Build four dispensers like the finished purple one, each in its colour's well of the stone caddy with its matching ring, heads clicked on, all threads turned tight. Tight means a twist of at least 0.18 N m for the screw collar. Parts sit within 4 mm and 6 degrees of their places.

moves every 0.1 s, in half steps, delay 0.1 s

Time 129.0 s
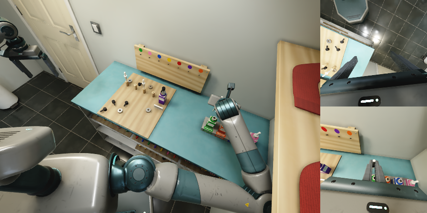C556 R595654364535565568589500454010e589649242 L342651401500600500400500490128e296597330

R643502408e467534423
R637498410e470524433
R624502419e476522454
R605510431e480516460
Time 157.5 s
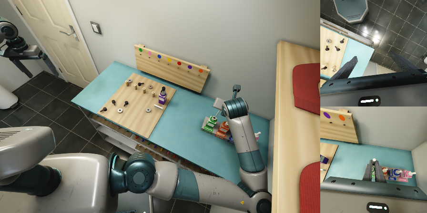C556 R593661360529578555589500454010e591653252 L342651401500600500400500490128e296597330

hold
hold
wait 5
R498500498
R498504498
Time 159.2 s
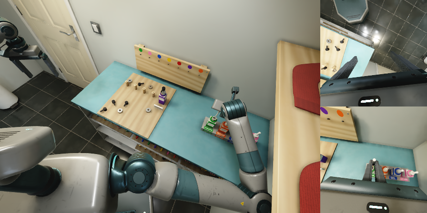C556 R593665360528579555589500454010e590654250 L342651401500600500400500490128e296597330

hold
hold
hold
R498514498
R498532500
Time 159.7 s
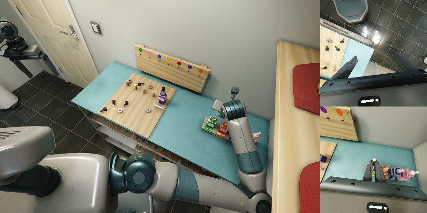C556 R593666360528579555589500454010e590655250 L342651401500600500400500490128e296597330

R498552500
R498560498e492516479
R498560496
R498550496
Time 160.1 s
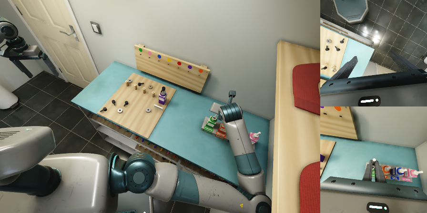C556 R593673360528579555589500454010e589656248 L342651401500600500400500490128e296597330

R498532498
hold
hold
hold
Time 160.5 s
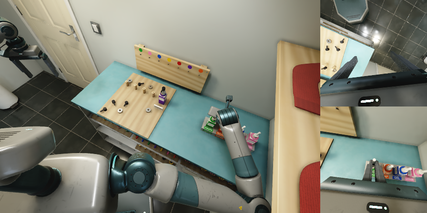C556 R593680360528579555589500454010e588658245 L342651401500600500400500490128e296597330

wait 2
R498502498
R498506498
R498510498
R498512498
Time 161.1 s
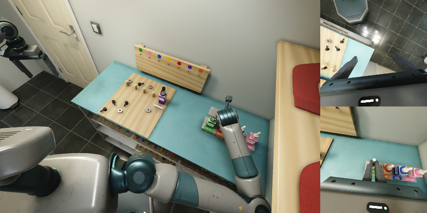C556 R593680360528579555589500454010e588658245 L342651401500600500400500490128e296597330

R498512498
R498512498
R498512498
R498512498
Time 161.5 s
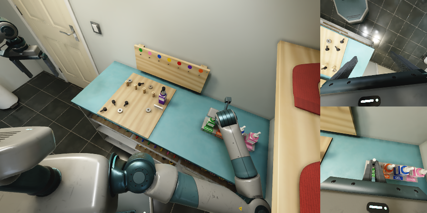C556 R593683360528579555589500454010e588658244 L342651401500600500400500490128e296597330

R498512496
R498512496
R498512498e498508500
R498512498
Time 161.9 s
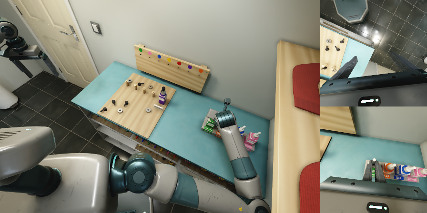C556 R593685360528579555589500454010e588658243 L342651401500600500400500490128e296597330

R498512498
R498512498
R498512498
R498512498
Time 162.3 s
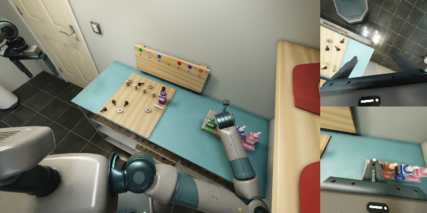C556 R593688360528579555589500454010e587660242 L342651401500600500400500490128e296597330

R498512498
R498512498
R498512498
R498512498
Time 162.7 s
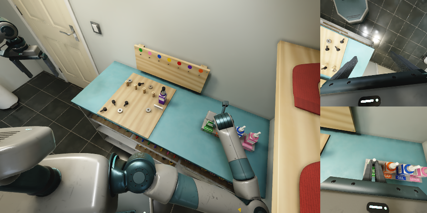C556 R593690360528579555589500454010e587660242 L342651401500600500400500490128e296597330

hold
hold
hold
hold
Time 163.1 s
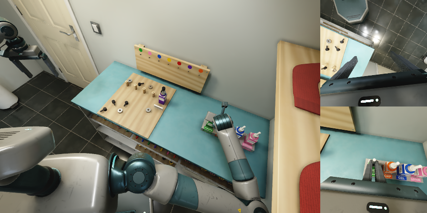C556 R593691360529578555589500454010e587660241 L341651401500600500400500490128e296597330

R500498498500500500500
hold
hold
hold
R498498498
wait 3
R498498498500500500540
R498498498500500500540
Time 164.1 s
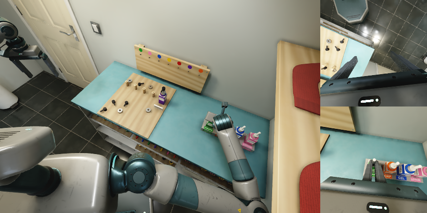C556 R593691360529578556589500454021e587660241 L342651401500600500400500490128e296597330

R498498498500500500531
hold
R498490498
R498470498
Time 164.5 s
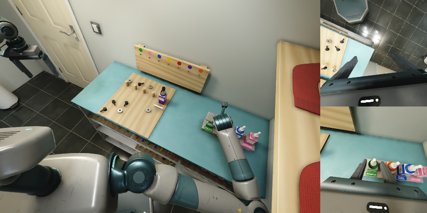C556 R593691360529578555589500454052e587660241 L342651401500600500400500490128e296597330

R496446498498500502500
R486430499e513480533
R466426503496500502500e518476546
R429448510494500503500e521470562
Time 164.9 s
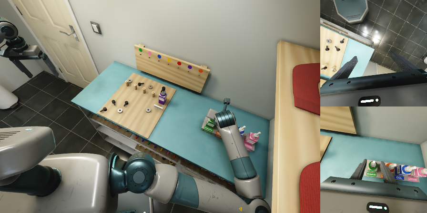C556 R591682360528579555589500454052e588657245 L342651401500600500401500490128e296597330

R394474519490500505500e525456583
R363504524485500507500e527444601
R345524526483500509500e525434621
R337536525481500510500e520426638
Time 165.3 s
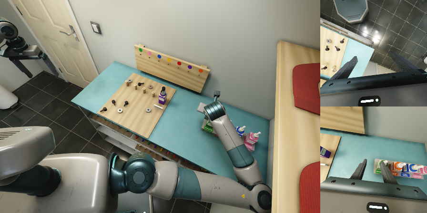C556 R575680363526583550589500454052e591652254 L342651401500600500400500490128e296597330

R335540525479500510500e514418654
R333540525479500510500
R331542523479500512500
R331542523479500512500
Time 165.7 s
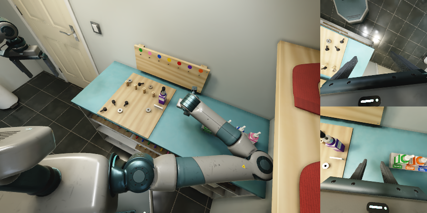C556 R549686368522589540589499454052e594640278 L342651401500600500400500490128e296597330

R331542523479500512500e450424694
R331540525481500512500e432424693
R333540525481500512500e415434689
R333538525481500512500
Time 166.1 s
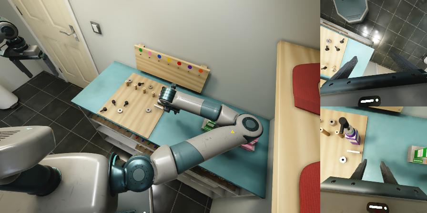C556 R522693373516594530589500454052e588627309 L342651401500600500400500490128e296597330

R333538525479498512500
R331540525479498512500
R331540525481500512500e372488649
R331540525481500512500e365496636
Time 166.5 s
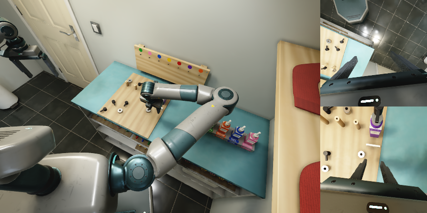C556 R495700377511598519589499454052e571620337 L341651401500600500400500490128e296597330

R331538525481500512500e364506622
R333538525481500512500e360516610
R333538525481500512500
R339538526485500511500
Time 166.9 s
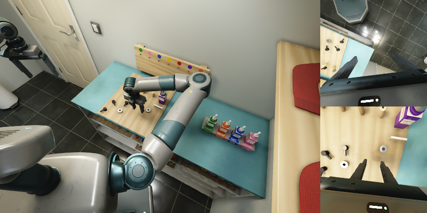C556 R465708382504600506589499454052e543620362 L341651401500600500400500490128e295597330

R351534525487498509500
R371528523
R396522519
R426516513500500504500
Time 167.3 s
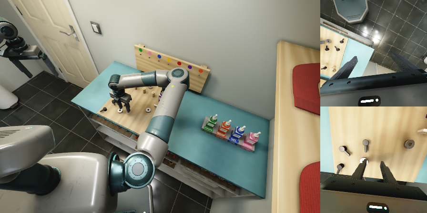C556 R445712386501600500589499454052e528624371 L341651401500600500400500490128e295597330

R451510508e454506516
R475504506e471504509
hold
hold
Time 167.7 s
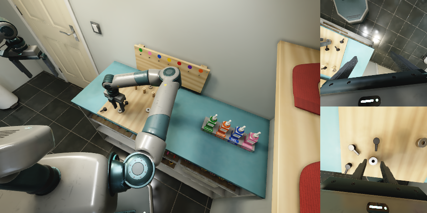C556 R437714388500600500589500454052e518626374 L341651401500600500400500490128e295596330

R500500498
hold
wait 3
R504498498
hold
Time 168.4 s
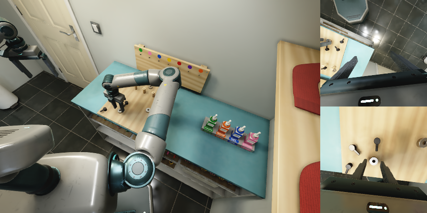C556 R437714388500600500589500454052e518626374 L341651401500600500400500490128e295596330

hold
hold
R502502498
R502514500
R504528500
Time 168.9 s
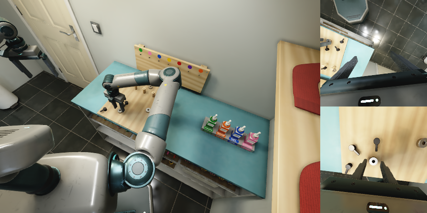C556 R437714388500600500589500454052e519626374 L341651401500600500400500490128e295596330

R504536498
R502536498
R502524498
hold
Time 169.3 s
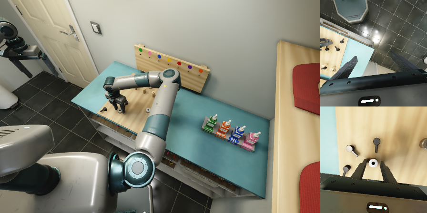C556 R437720388500600500589500454052e518630375 L341651401500600500400500490128e295596330

hold
hold
hold
R502498498500500500478
hold
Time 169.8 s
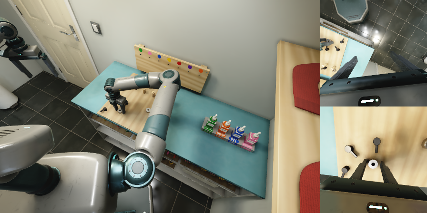C556 R437721388500600500589500454052e518631375 L341651401500600500400500490128e295596330

hold
R500498498
R502484496
R505458494500500500493
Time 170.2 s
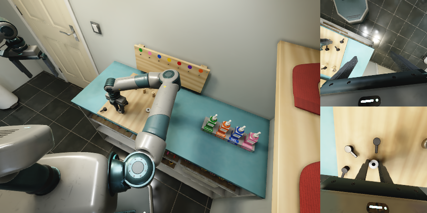C556 R437721388500600500589500454035e518630375 L341651401500600500400500490128e295596330

R523428486500496500500
R551406470500488500504
R585404451500478500500e586438460
R616422434500466500500
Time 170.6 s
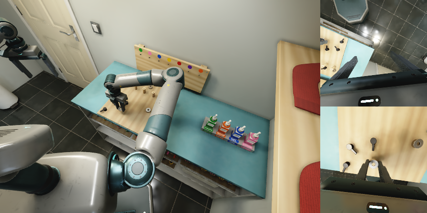C556 R442710385500600500590500457035e522625373 L341651401500600500400500490128e295596330

R639442424498454500500
R652460421498444500500
R658472422498438498500
R660476422498434498500e647504385
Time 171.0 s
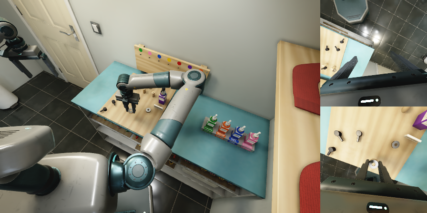C556 R463701374499600501598501482035e543619362 L341651401500600500400500490128e295597330

R661478424498432498500e644508368
R661478426498430498500e640514354
R663480428498430498500
R665480433498430498500
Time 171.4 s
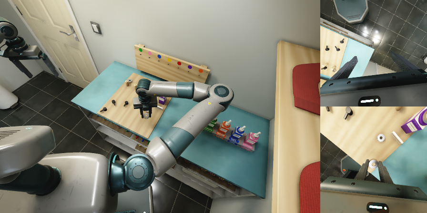C556 R489697363499600500598500519035e568620342 L341651401500600500400500490128e295597330

R666480437498432498500
R666478439500432498500
R668478441500432498500
R668480443498430498500
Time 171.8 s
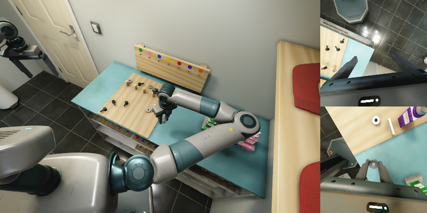C556 R515694353499600500584500554035e586627312 L342651401500600500400500490128e295597330

R669480447498430498500
R671478451498430498500e521560339
R673478453500432498500e507560358
R673480457500432498500
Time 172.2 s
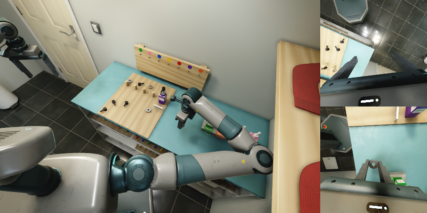C556 R546690345499600500554500584035e594639276 L342651401500600500400500490128e296597330

R672480459498432498500e496530393
R674480461498430498500e494496405
R676480464498430498500e495462417
R678478466500430496500e494444429
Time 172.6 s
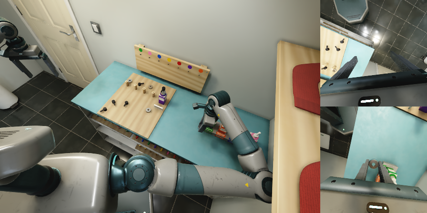C556 R570688340498600500523501597035e594643263 L342651401500600500400500490128e296597330

R677474470500430496500e495446449
R679474474500430496500e495446469 Le502494504
R679476476500432496500e499464494
R679478478500432496500
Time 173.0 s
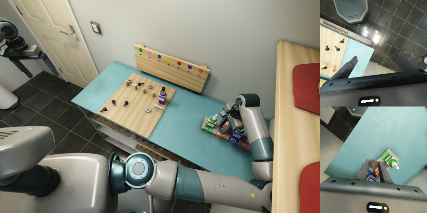C556 R601684335499600500480500598035e593633252 L342651401500600500400500490128e296597330

R678478482500436496500
R678478484500442496500
R670480487500454496500
R658482488500466496500e511498579
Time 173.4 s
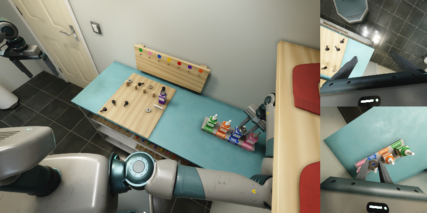C556 R626681333499600500452499588035e593632256 L342651401500600500400500490128e296597330

R633494492500478496500
R601510493498486496500
R567524494
R537530493
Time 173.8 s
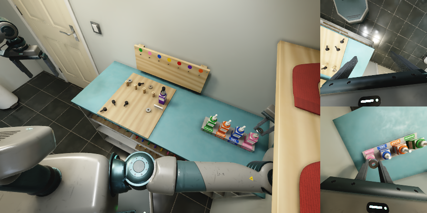C556 R647681332499600500442499581035e594631267 L342651401500600500400500490128e296597330

R516526495
hold
hold
hold
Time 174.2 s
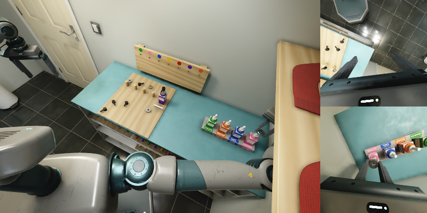C556 R650685332500600499441501581035e594631269 L342651401500600500400500490128e295597330

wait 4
R496496498
R494496499
hold
R496496498
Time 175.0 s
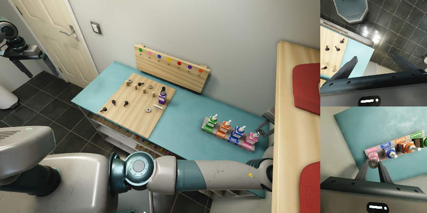C556 R650685332500600499441501581035e594631269 L342651401500600500400500490128e295597330

hold
R498496498502500500500
hold
hold
hold
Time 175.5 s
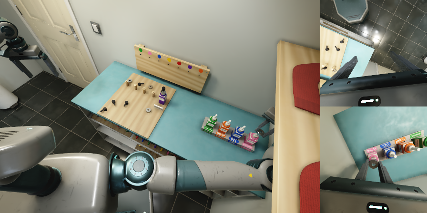C556 R649685332500600500441500581035e594631268 L342651401500600500400500490128e295597330

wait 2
R498500498
R498504498
R498508498
R498512498
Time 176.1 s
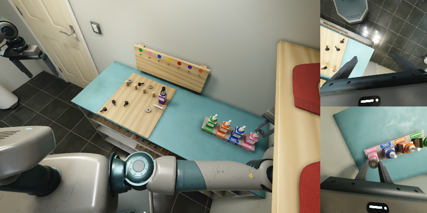C556 R649686332500600500441500581035e594631268 L342651401500600500400500490128e295597330

R498512498
R498512498
R498512498498500502500
R498510498495500508500
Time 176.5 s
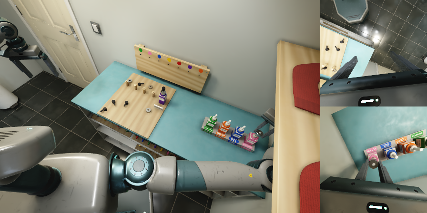C556 R650688332500600500441500581035e594631268 L342651401500600500400500490128e295597330

R500510500491500513500
R500508500486500517500
R500508500484500519500
R500508500486500517500
